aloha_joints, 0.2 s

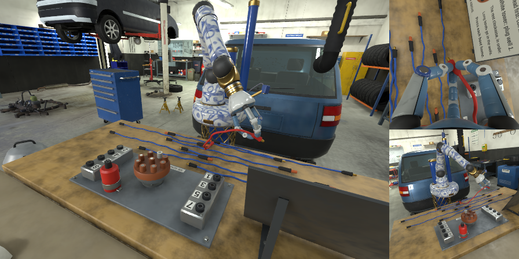R joints 7 33 36 109 30 18 28, 528 306 197, 24 58 -78, 84 -53 -13, 9, tips 0 -11 144, 13 4 145, -13 4 145. Torso joints 585. Base. Camera 1089 337 432, -84 -37 -39, -42 91 3
[0.114, 0.572, 0.624, 1.901, 0.520, 0.314, 0.496, 0.07, 0.000, -0.011, 0.144, 0.013, 0.004, 0.145, -0.013, 0.004, 0.145, 0.585, 0.000, 0.000, 0.000]

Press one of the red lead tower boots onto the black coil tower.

[0.202, 0.547, 0.625, 1.878, 0.452, 0.373, 0.378, 0.00, 0.000, -0.006, 0.141, -0.004, 0.000, 0.136, 0.004, 0.000, 0.136, 0.585, 0.000, 0.000, 0.000]
